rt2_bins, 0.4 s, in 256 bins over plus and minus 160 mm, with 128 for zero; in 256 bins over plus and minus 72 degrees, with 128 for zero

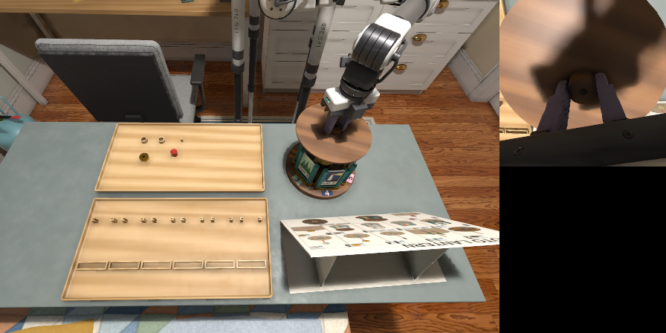R 556 234 1014, 0 0 -100, -51 86 0, 31. Base. Camera 1018 111 1509, -50 -11 -86, -25 97 2

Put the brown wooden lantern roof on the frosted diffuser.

0 127 136 121 128 128 128 255 128 128 128
